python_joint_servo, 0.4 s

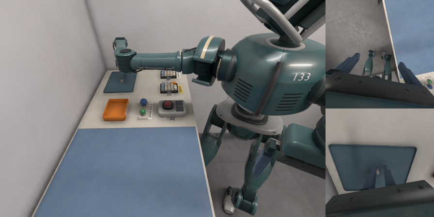R joints 84 65 100 71 95 87 87, -29 -744 48, 7 -3 -100, 70 71 3, 22. L joints 119 26 -92 96 -63 98 -108, 411 68 277, 0 0 -100, 0 -100 0, 110. Torso joints 372. Base. Camera 633 -68 586, -63 -39 -67, -50 87 -3
right.servo_j([1.472, 1.142, 1.745, 1.243, 1.655, 1.511, 1.522])
right.gripper.move(0.022)
left.servo_j([2.074, 0.447, -1.600, 1.679, -1.098, 1.704, -1.883])
left.gripper.move(0.110)
torso.move(0.372)
base.move(0.000, 0.000, 0.000)

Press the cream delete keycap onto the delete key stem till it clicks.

right.servo_j([1.479, 1.213, 1.801, 1.079, 1.667, 1.443, 1.584])
left.servo_j([2.072, 0.447, -1.601, 1.680, -1.099, 1.703, -1.883])
